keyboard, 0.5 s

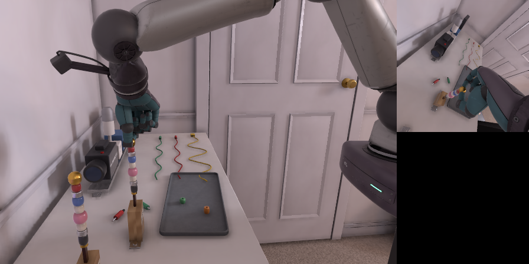R -135 186 529, -1 100 -1, -3 1 100, 6, tips 18 32 106, 18 61 108, 7 45 63, -11 43 56, -22 42 51. Base. Camera 401, 0 28 96, 100 0 0

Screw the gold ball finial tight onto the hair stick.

> s1 e16 x6 thumb -1 -1 1 index 0 1 1
